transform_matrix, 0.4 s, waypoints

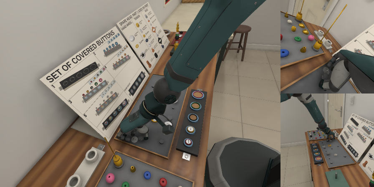R 484 502 4, -2 7 -100, 73 68 3, 14, tips 17 26 106, 17 68 108, 6 43 74. Camera 253 643 474, 55 -49 -68, -74 -67 -12
matrix: -0.685 0.728 -0.024 0.484 0.726 0.685 0.070 0.502 0.068 0.031 -0.997 0.004; gripper: 0.014; thumb: 0.017 0.026 0.106; index: 0.017 0.068 0.108; middle: 0.006 0.043 0.074

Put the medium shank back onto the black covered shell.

matrix: -0.685 0.728 -0.024 0.484 0.726 0.685 0.070 0.502 0.068 0.031 -0.997 0.002; gripper: 0.008; thumb: 0.017 0.029 0.106; index: 0.018 0.061 0.107; middle: 0.006 0.043 0.072
